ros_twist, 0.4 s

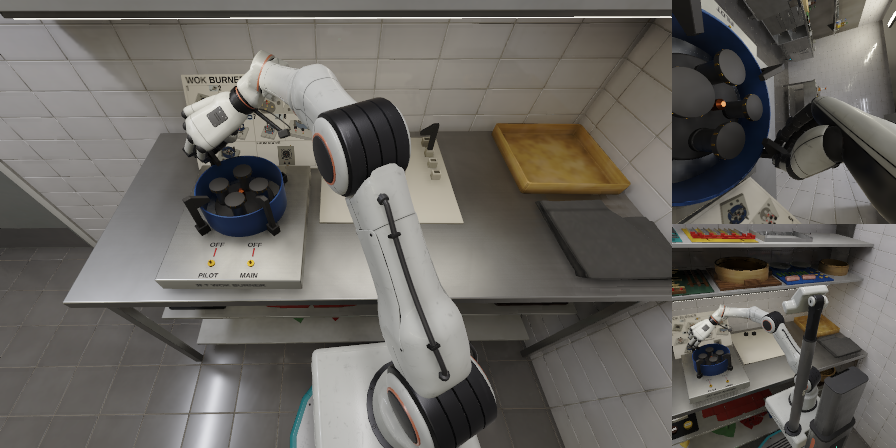R 699 439 186, 46 43 -78, -64 76 5, 6, tips 22 52 177, 34 79 178, 9 80 178, -15 61 79, -31 60 73. Base. Camera 17 151 711, 60 -6 -80, -10 -100 0

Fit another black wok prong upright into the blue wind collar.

twist: {linear: {x: 0.000, y: -0.001, z: -0.011}, angular: {x: 0.00, y: 0.00, z: 0.00}}
gripper: {position: 0.000}
thumb: {thumb_x: 0.000, thumb_y: 0.000, thumb_z: 0.000}
index: {index_x: 0.000, index_y: 0.000, index_z: 0.000}
middle: {middle_x: 0.000, middle_y: 0.000, middle_z: 0.000}
ring: {ring_x: 0.000, ring_y: 0.000, ring_z: 0.000}
little: {little_x: 0.000, little_y: 0.000, little_z: 0.000}
cmd_vel: {linear: {x: 0.000, y: 0.000}, angular: {z: 0.000}}
